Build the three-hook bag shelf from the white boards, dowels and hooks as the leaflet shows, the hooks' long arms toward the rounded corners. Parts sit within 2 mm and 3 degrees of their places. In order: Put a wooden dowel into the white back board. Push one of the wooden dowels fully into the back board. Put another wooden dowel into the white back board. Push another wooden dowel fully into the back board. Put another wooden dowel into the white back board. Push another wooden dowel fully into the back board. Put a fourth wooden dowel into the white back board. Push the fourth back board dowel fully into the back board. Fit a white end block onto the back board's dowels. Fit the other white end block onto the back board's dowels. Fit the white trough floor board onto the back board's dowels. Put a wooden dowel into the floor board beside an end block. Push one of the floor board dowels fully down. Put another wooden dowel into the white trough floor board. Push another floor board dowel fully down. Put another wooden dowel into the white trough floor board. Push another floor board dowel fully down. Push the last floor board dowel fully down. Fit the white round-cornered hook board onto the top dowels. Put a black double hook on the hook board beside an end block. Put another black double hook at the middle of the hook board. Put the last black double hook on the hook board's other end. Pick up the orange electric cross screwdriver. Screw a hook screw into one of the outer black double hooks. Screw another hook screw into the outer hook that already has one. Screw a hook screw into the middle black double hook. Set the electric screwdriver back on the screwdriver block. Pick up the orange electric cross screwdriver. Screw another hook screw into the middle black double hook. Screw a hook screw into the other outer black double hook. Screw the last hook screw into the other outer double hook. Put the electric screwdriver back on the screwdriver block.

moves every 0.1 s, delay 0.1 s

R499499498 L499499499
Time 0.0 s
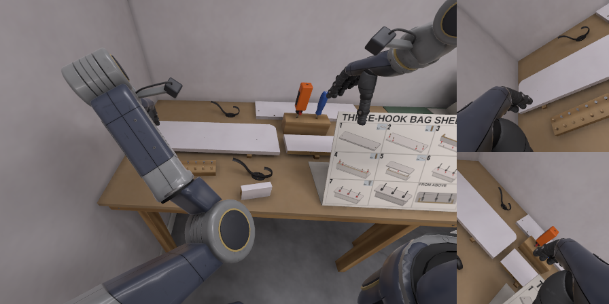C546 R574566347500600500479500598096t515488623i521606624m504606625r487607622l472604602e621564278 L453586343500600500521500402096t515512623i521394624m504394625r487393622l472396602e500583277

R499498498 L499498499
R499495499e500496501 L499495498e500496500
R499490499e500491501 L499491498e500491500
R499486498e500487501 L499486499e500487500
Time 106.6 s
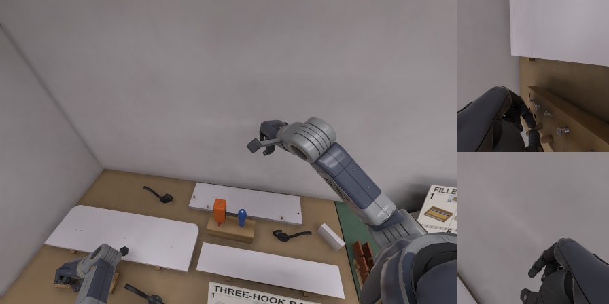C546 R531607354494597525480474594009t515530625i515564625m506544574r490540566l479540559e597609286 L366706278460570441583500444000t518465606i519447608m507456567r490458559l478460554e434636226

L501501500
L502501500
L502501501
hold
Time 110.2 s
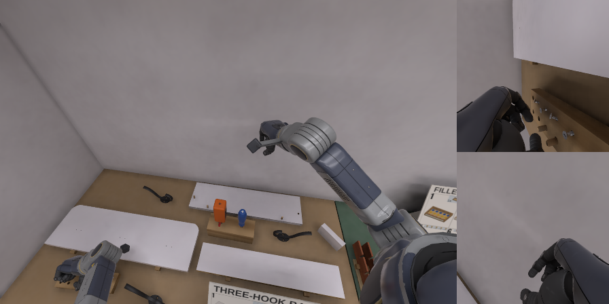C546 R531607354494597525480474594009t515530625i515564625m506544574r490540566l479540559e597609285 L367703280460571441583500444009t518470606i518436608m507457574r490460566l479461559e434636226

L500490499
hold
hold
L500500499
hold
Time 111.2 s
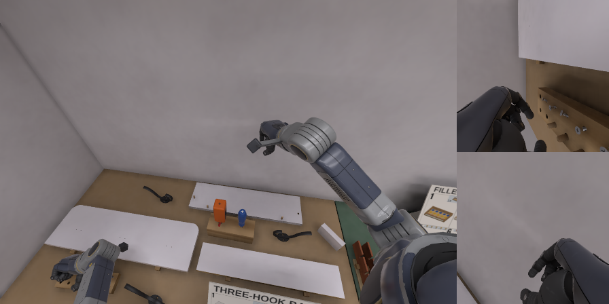C546 R531607354494597525480474594009t515530625i515564625m506544574r490540566l479540559e597609286 L367700280460570441583500444030t518483620i515418623m507457574r490460566l479461559e436636225

Lt497516498i501490498
Lt498506498
hold
L500499499501501499500t499492501i500503501
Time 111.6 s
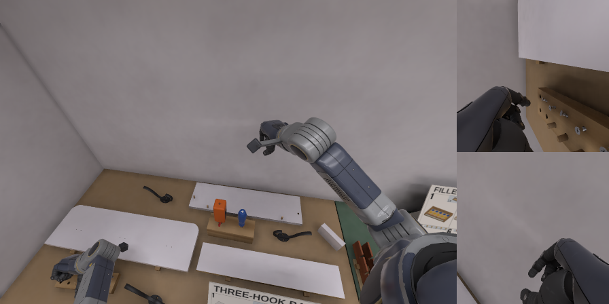C546 R531607354494597525480474594009t515530625i515564625m506544574r490540566l479540559e597609286 L367700280460570441583500444070t516511623i515395624m507457574r490460566l479461559e436636225

L501499499503503496500t500484501i500512501
L502499498505506493500t500485501i500516502
L501498498508508490500t500488500i500514500
L501497498509510489500t500487500i500512500
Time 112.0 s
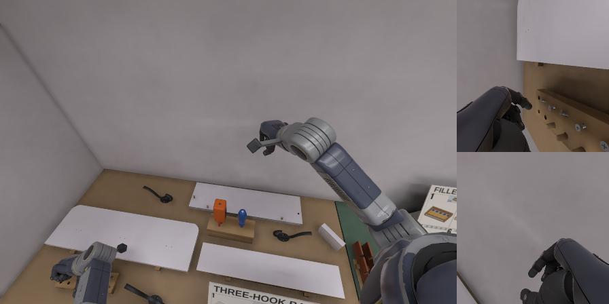C546 R531607354494597525480474594009t515530625i515564625m506544574r490540566l479540559e597609285 L367700280461575446580498440051t516498624i515406625m507457574r490460566l479461559e440637223

L501497498509511489500t500486500i500511500
L501497498509511489500t500486500i500513500
L500497499510510489500t500490500i500512500
L500497498509510488500t500491500i500512500
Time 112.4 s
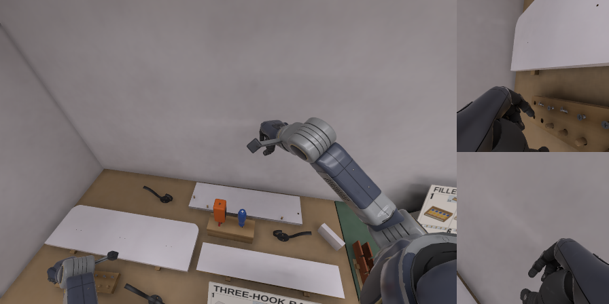C546 R531607354494597525480474594009t515530625i515564625m506544574r490540566l479540559e597609286 L368700280468587463569494427029t515483625i515421625m507457574r490460566l479461559e450638221

L500498498509511488500t500492500i500512500
L500498498509511489500t500497500i500502500
L500498499510511489500t500496499i500506499m500500499r500500499l500500499
L501498499510511488500t500498500i500503500m499500500r500501500l500500501
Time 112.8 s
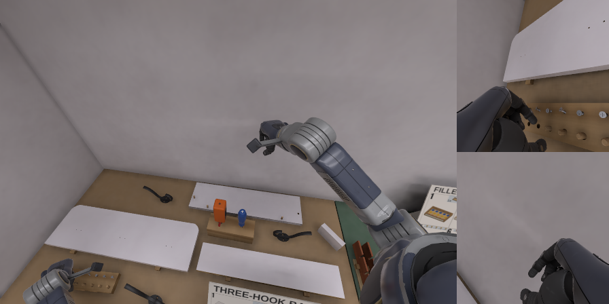C546 R531607354494597525480474594009t515530625i515564625m506544574r490540566l479540559e597609286 L368699280480596480555494417013t515473625i515434626m507457574r490460566l479461559e452638221

L500498499509510488500t500498500i500503500r500500499l500500501
L500498499509510489500t500494499i500505499m500500498r500500498l500500499
L500499499507508491500t500499500i500501500m500499500r500499500l501500500
L501499499505506493500t500496499i500505499m500500499r500500499l500500499
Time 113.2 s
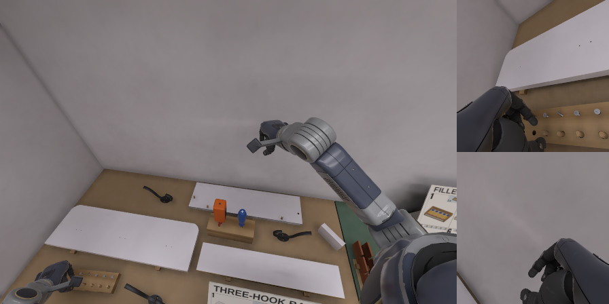C546 R531607354494597525480474594009t515530625i515564625m506544574r490540566l479540559e597609286 L369698281494600495541498409009t515471624i516437625m506457574r490460565l479461560e446638221

Lt500500501i500499501m500500501r500500501l500500501
L500499499t500497499i500503499l500500499
Lt500501501i500498501m500500501r500500501l500500501
hold
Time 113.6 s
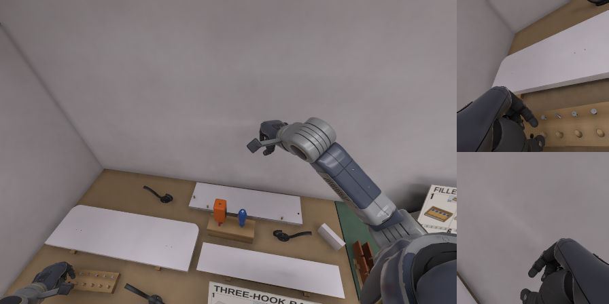C546 R531607354494597525480474594009t515530625i515564625m506544574r490540566l479540559e597609286 L369698281500600500536500407005t516468624i516439625m506457574r490460565l478461559e443637220

L500501499t499502501
L500507498
L499513497
L499514498
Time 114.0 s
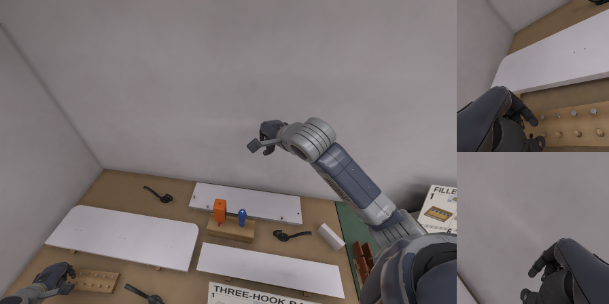C546 R531607354494597525480474594009t515530625i515564625m506544574r490540566l479540559e597609286 L369700281500600500536500407007t515469625i516438626m506457574r490460566l478461560e442637220

L500511499
L500505499
hold
hold
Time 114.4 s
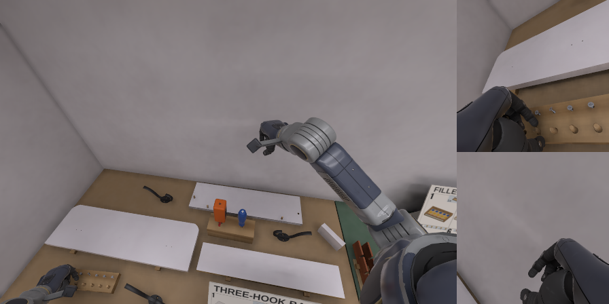C546 R531607354494597525480474594009t515530625i515564625m506544574r490540566l479540559e597609286 L369704281500600500536500407007t515469625i516438626m506457574r490460566l478461560e441637220

Lt500495500i500505500
L501500499t500494499i500506499m500500499r500500499l501500499
Lt500495500i500504500m500500501r500500501l501500500
Lt500498500i500501500r500500501
Lm500500501
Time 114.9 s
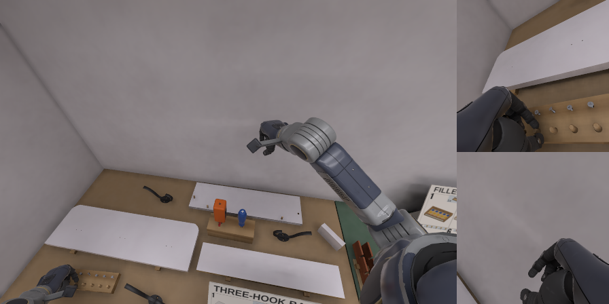C546 R531607354494597525480474594009t515530625i515564625m506544574r490540566l479540559e597609286 L369704281500600500536500407000t515464624i516442626m506457574r490460566l479461559e442637220

hold
hold
Lr500500499
Li500501499
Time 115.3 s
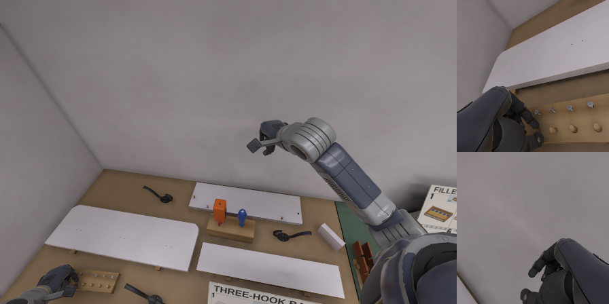C546 R531607354494597525480474594009t515530625i515564625m506544574r490540566l479540559e597609286 L369704281500600500536500407000t515464625i516442626m506457575r490460567l479461560e442637220

hold
Lt500498499i500503499
Li500501500
Lt501495498i501503499m500500498r500500499l500500498
